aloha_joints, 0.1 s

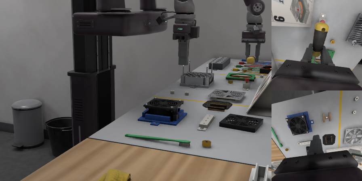R joints 0 7 47 116 -1 10 0, 309 -190 989, -1 0 -100, -1 100 0, 0. L joints 18 46 22 83 0 28 72, 476 323 938, 0 0 -100, -100 0 0, 29. Torso joints 827. Base. Camera 627 -1303 1163, -39 89 -23, 92 40 0
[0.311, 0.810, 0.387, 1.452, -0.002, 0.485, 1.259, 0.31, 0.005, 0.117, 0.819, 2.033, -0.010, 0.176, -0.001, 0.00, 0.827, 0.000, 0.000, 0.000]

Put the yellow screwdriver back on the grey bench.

[0.311, 0.832, 0.384, 1.430, 0.001, 0.490, 0.995, 0.21, 0.005, 0.118, 0.819, 2.032, -0.009, 0.176, -0.001, 0.00, 0.827, 0.000, 0.000, 0.000]
